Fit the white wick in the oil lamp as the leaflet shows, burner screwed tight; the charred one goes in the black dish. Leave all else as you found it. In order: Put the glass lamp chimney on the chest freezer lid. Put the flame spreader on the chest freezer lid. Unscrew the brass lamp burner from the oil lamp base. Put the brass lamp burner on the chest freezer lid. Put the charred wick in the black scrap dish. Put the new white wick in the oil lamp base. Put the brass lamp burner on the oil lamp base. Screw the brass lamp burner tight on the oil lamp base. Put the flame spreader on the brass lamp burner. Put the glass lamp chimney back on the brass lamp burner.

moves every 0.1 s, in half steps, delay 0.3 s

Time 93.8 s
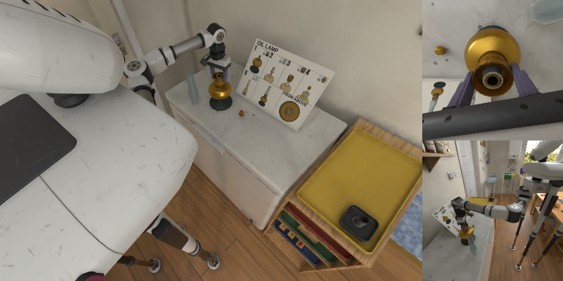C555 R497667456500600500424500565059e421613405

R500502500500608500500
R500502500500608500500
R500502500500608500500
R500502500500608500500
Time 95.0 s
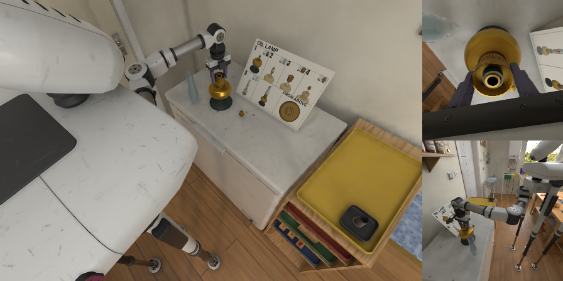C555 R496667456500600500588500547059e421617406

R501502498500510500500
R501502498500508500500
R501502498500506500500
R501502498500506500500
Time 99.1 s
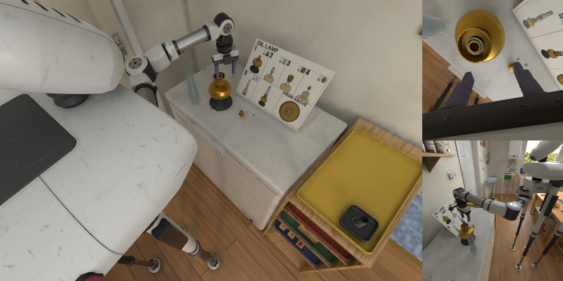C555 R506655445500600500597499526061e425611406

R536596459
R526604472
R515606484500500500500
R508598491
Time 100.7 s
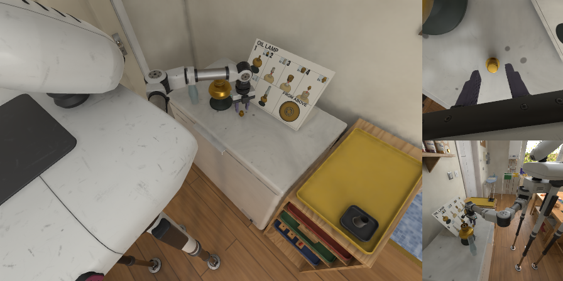C555 R523695426501600500597499526043e434629410

R500512500
R500526500
R500534500500502500500
R501530503
R500518500
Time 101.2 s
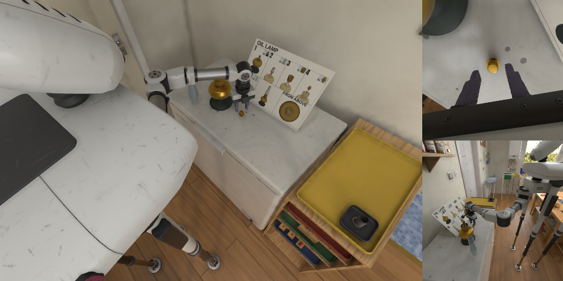C555 R523695427501600500597499526043e434629410

hold
R500500500
R500500500500500500471
hold
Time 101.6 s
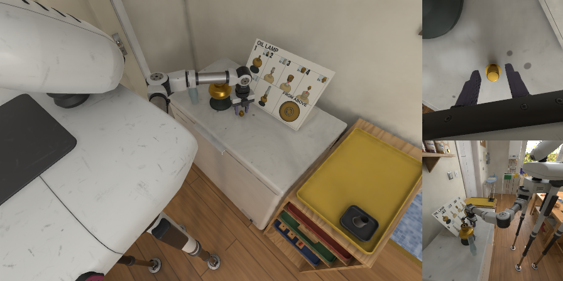C555 R523701427501600500597499525043e434632410

hold
hold
hold
hold
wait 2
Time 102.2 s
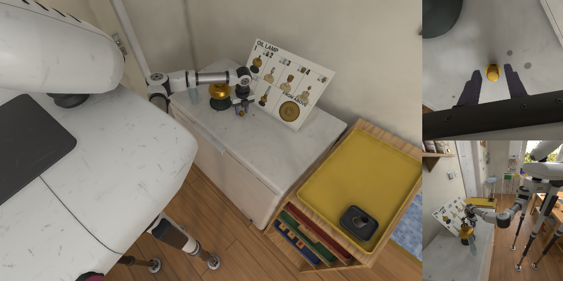C555 R523701427501600500597499525032e434632410

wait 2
R500474500e500496500
R500446500
R500432500
R500438500
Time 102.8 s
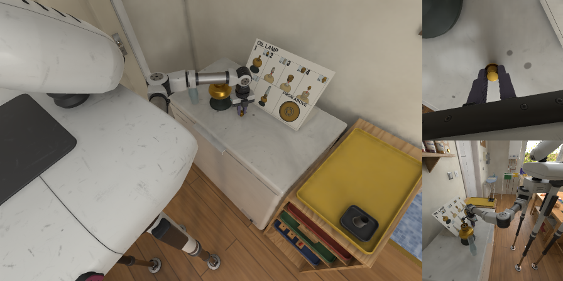C555 R523701427501600500597499525019e434632410

R502460501
hold
hold
R500500500
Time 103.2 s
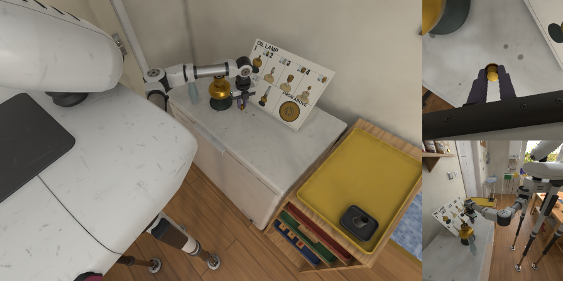C555 R523688427501600500597499525019e434627410

R500496500
R500482500
R500460500
R496430502
R490406508
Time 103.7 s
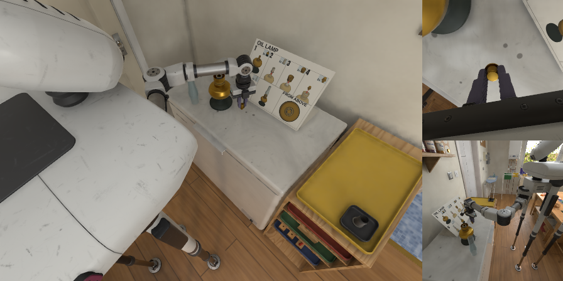C555 R523687427501600500597499525019e434626410

R485392516
R476392525
R463402538
R452414552
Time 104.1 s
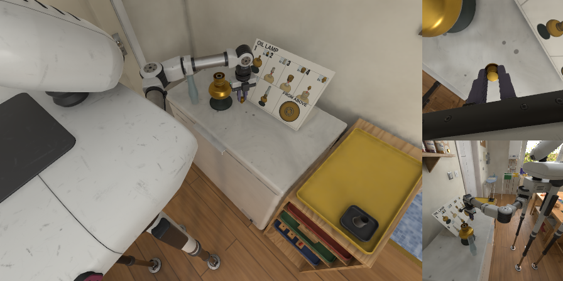C555 R522674428501600500597499525019e433619409

R438436565
R429460575
R424484579
R428502577500500500500
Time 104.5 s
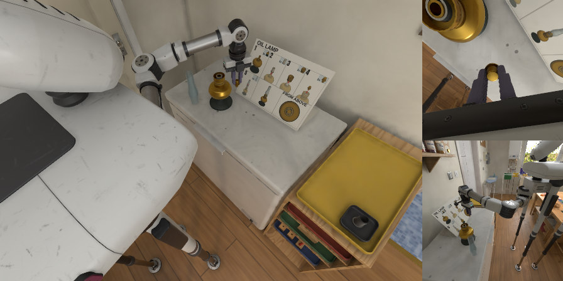C555 R517656434500600500597500525019e430609407

R446522558
R468534534
R487528513
R498516503
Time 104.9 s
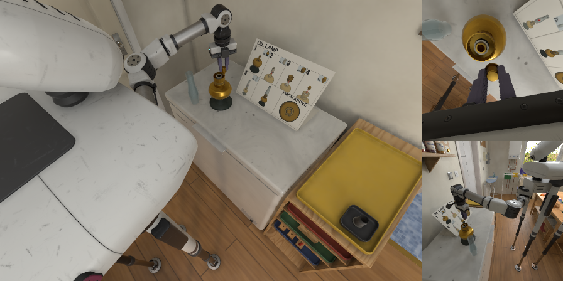C555 R501649451500600500597500525019e424608405

R500506500
hold
hold
hold
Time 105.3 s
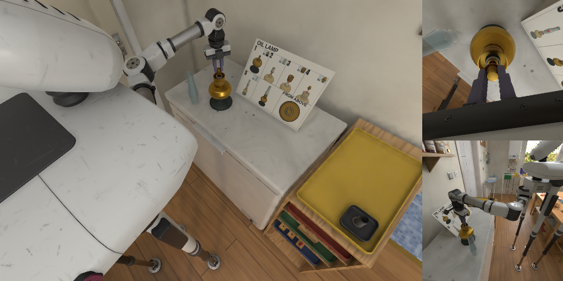C555 R496654456500600500597500525019e423611405

hold
R502504501
R502506501
R500508500
R500506500
R500508500
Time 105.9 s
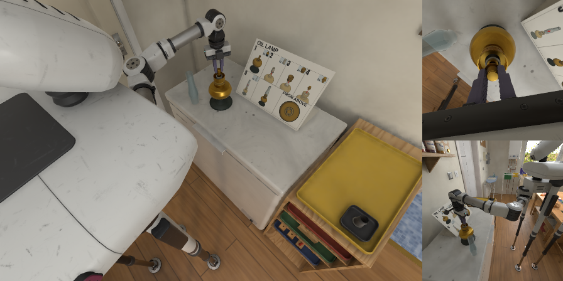C555 R496655456500600500597500525019e423611405

R500508500
R500510500
R500510500
R500510500
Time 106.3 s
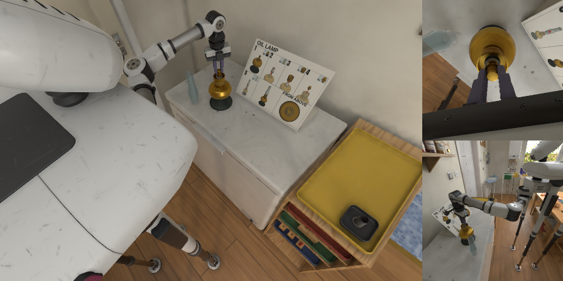C555 R497656456500600500597500525019e423612405

R500510500
R499510502
R499508502
hold
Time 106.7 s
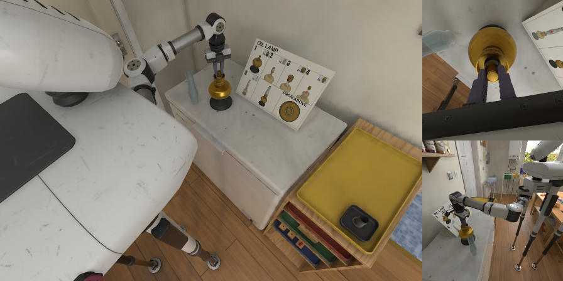C555 R497658456500600500597500525019e422613406

hold
R500502500500500500523
hold
hold
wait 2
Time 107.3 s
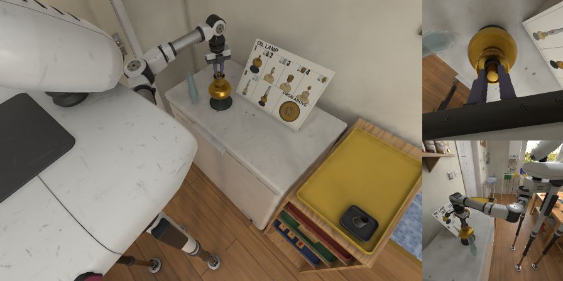C555 R497659456500600500597500525019e422613406

hold
R500492500
R500478500
R489462502500500500522
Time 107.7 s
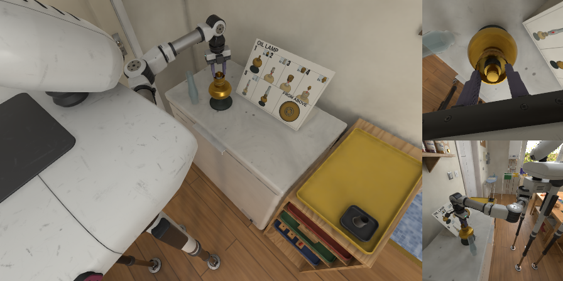C555 R497660456500600500597500525042e422613406

R466452504
R440458508e465472480
R419476511e451472473
R405492514e443484470
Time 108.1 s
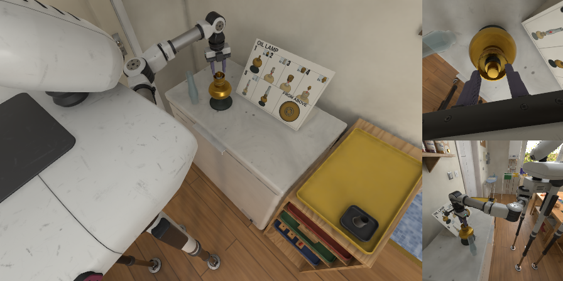C555 R496656456500600500597500525042e422611405

R400498513e442492469
R401502512e445502471
R409506512
R426514511
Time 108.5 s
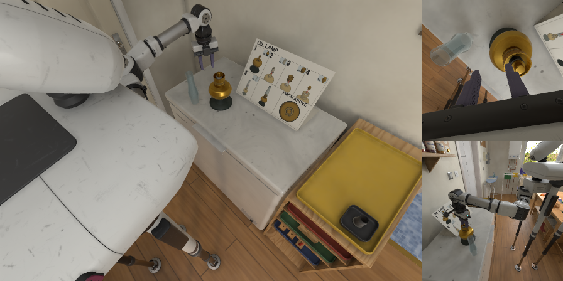C555 R480650459500600500597500525042e413606400

R452522507
R479520503
R494512501
hold
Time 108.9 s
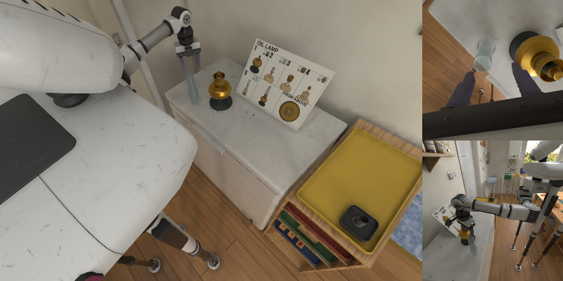C555 R462651461501600500597499525064e402608395

hold
hold
R498514499
R497532498
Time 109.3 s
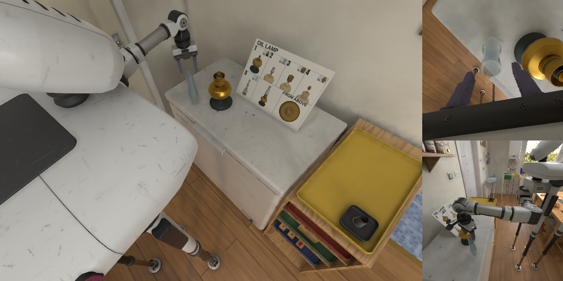C555 R459654462500600500597500525064e401609394

R497554498
R498564499
R499560502
R500544500
R500522500
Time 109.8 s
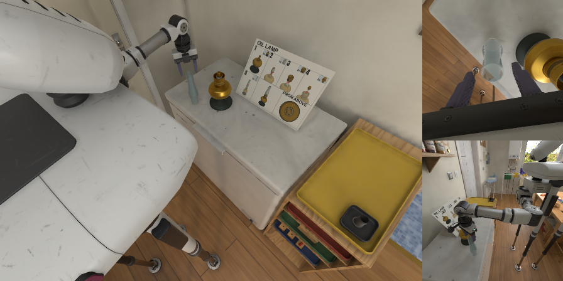C555 R459660461500600500597500525064e399612394

R500508500
hold
R500500500500500500469
hold
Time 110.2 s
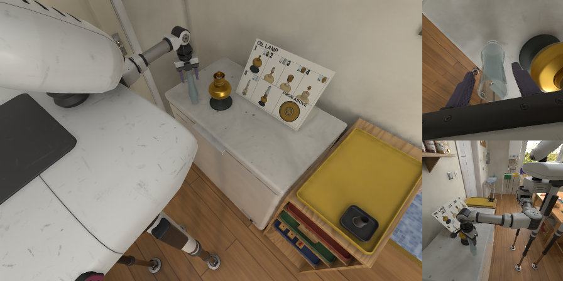C555 R459669461500600500597500525064e398617394

hold
hold
hold
hold
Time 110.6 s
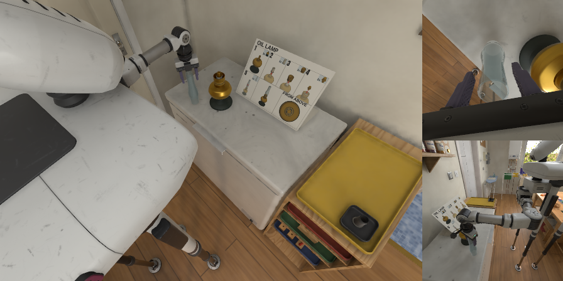C555 R459669462501600500597499525059e398617394

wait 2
R500472500
R501446498
R503430499
R501436498
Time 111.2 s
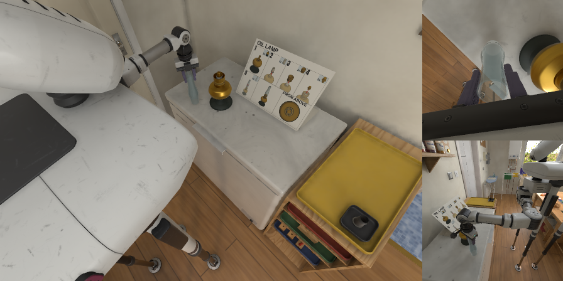C555 R459669462500600500597500525039e398617394

R500460500
R500484500
hold
hold
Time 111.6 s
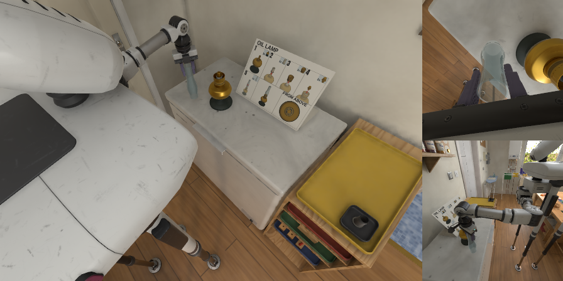C555 R459657461500600500597500525039e400611394

R500482500
R500458500
R506424499
R513402499
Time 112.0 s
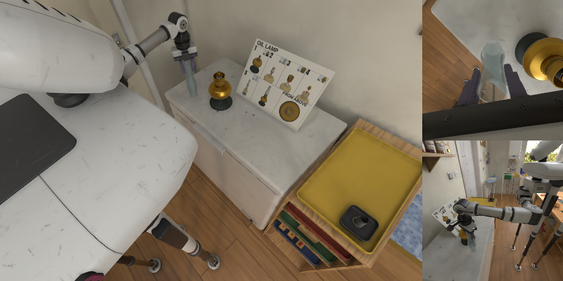C555 R459655461500600500597500525039e400610394

R525390495
R538390494
R555398493
R571410489
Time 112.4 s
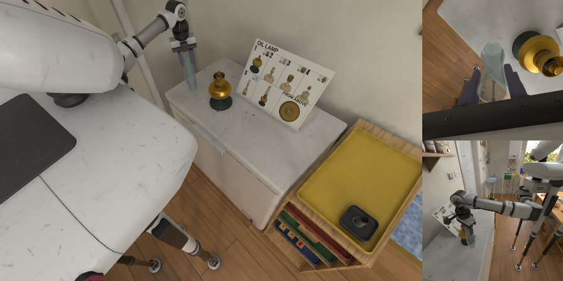C555 R460642461500600500597500525039e403603394

R590432487
R603454486
R610482486
R606506488
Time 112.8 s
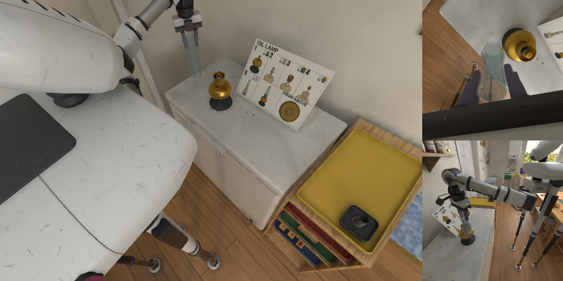C555 R470621460500600500597500525039e414592396

R573528491
R535540494
R508534498
R500518500
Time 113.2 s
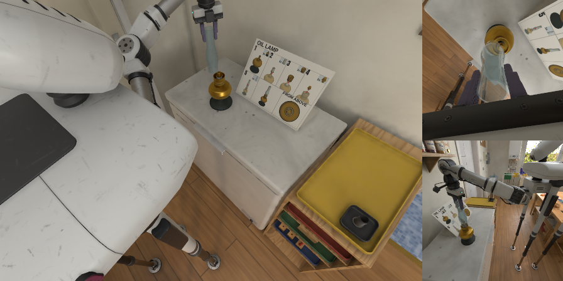C555 R492616457500600500597501525039e429589400

hold
R499500502
hold
hold
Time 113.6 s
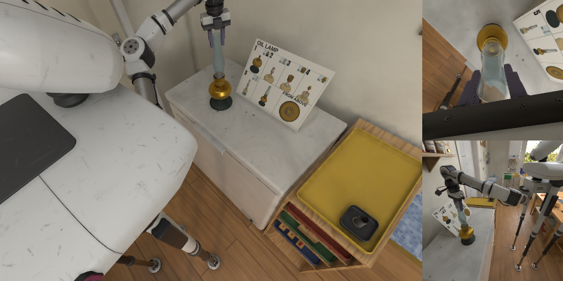C555 R496622456500600500597500525039e430592402

hold
R497502501
R496504502
R496504502
hold
